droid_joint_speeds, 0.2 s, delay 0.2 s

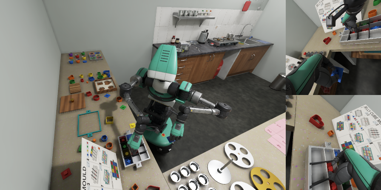R joints 115 1 -91 62 62 -73 52, 688 85 35, 3 -11 -99, 98 19 1, 12, tips 15 26 123, 15 64 124, 7 44 66, -10 42 59, -22 41 53. L joints 123 82 -88 133 71 -80 58, 497 262 77, 0 0 -100, -100 -9 0, 5, tips 17 -32 124, 16 -61 126, 7 -44 67, -10 -42 60, -22 -40 54. Torso joints 98. Base. Camera 1048 290 854, -69 -35 -64, -50 86 7

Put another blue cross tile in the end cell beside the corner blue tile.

[0.08, 0.02, 0.08, 0.02, 0.04, -0.10, -0.05, 0.66, 0.001, -0.006, 0.000, 0.003, 0.011, 0.001, -0.002, 0.000, 0.006, 0.000, 0.000, 0.008, 0.002, -0.005, 0.004, 0.00, 0.00, 0.00, 0.01, 0.00, -0.01, 0.01, 1.00, 0.000, 0.000, 0.000, 0.000, 0.000, 0.000, 0.000, 0.000, 0.000, 0.000, 0.000, 0.000, 0.000, 0.000, 0.000, 0.000, 0.000, 0.000, 0.00]
